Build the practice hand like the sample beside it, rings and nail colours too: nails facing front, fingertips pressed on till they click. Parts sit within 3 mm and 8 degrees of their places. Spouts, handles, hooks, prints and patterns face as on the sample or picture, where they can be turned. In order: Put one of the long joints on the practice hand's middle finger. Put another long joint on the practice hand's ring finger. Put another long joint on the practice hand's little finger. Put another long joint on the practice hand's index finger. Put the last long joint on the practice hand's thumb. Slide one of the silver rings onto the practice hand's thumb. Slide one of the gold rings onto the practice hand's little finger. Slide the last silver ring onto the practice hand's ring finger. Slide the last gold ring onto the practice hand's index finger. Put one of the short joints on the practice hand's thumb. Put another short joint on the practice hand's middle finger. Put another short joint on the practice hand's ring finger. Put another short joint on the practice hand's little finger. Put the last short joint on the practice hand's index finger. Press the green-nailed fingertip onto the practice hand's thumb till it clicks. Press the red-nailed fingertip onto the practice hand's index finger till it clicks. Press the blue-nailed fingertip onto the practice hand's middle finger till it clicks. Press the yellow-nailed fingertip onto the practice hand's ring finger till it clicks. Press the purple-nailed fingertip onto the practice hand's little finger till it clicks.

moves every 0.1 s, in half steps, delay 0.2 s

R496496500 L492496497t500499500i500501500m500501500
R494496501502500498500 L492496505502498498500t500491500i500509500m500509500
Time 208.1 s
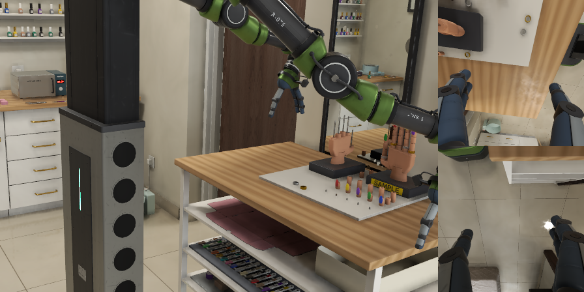C515 R637625539500600500579500562126t500425646i512574647m488574647e571536562 L571593728500600500421500438126t500575645i512426647m488426647e513506701

R490496499504500496500 L493498515506492497500t500488500i500512500m500512500
R486496497505500493500 L491498533510484495500t500489500i500511500m500511500e487518509
R482496498505500491500 L489498553516474494500t500489500i500511500m500511500e479524514
R469494495507500489500 L483496570517464494500t500489500i500511500m500511500e470530521
R451494495509500487500 L478494581521458494500t500489500i500511500m500511500e470528525
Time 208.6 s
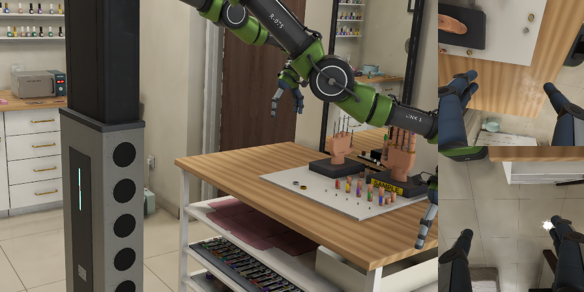C515 R636625539502600502579497562126t500425646i512574647m488574647e567540562 L572593731501600503424503435107t500562646i512439647m488439647e511508702

R437494494512500485500 L473490585521454494500t500493500i500504500m500504500
R429492495512500483500 L467490586521452494500t500489500i500508500m500508500
R423492498512500483500 L462488582519452494500t500498500i500503500m500503500
R420492500510500485500 L460488581518452496500t500498500i500504500m500504500
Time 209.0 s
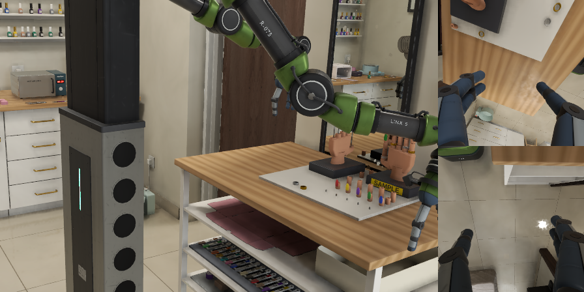C515 R629624538510599508578487561126t500425646i512574647m488574647e553551562 L569592746502599516443514419082t500549646i512450647m488450647e506514705

R418494502511500487500 L456486579518452496500t500486498i500511499m500511499
R416494505511500487500 L454484577516452496500t500500499i500500499m500500499
R416494507511500489500 L449484572516450496500t500503500i500499500m500499500
R416494507509500489500 L447484568514450497500
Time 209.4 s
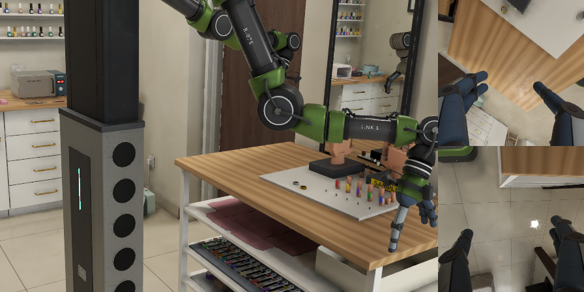C515 R618623538517598513577479560126t500425646i512574647m488574647e537559563 L563591757499597524464522410066t500541645i512458646m488458646e501519709

R416494509507500489500 L442484564514450499500
R416496509507500489500 L438484561512450499500
R419496510507500491500 L438482557512452499500
R419496512507500491500 L435482553510452497500
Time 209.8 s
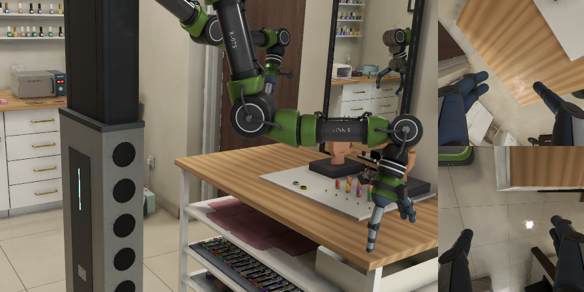C515 R604622539524595518575470559126t500425646i512574647m488574647e522563567 L554588769492595531493531405076t500547646i512454647m488454647e495523711

R419496512507500491500 L435482549510452497500
R419496514507500491500 L432482545508452497500
R419496514507500491500 L432482541508452497500
R419496514505500493500 L431480537508452497500
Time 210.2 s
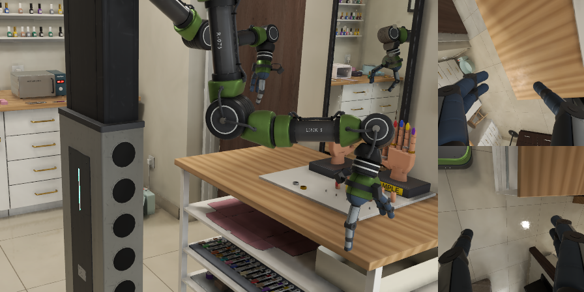C515 R592622541528593522574464557126t500425646i512574647m488574647e508565571 L544585777484593533518535408076t500547646i512454647m488454647e489528713

R419496514505500493500 L429480533506450497500
R419496514505500493500 L429480530506450497500
R419496514505500493500 L428482526504450498500
R419496516505500493500 L430480521504452498500
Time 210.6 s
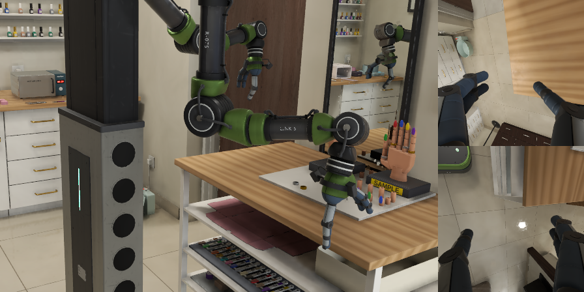C515 R581621543532592525572460556126t500425646i512574647m488574647e496565576 L534583783478592531539538416076t500547646i512454647m488454647e483532715

R421496516505500493500 L428480520504452498500
R421498516505500493500 L427480516504452496500
R421498516 L427480512504452496500
R421498518504500496500 L428480507502452496500
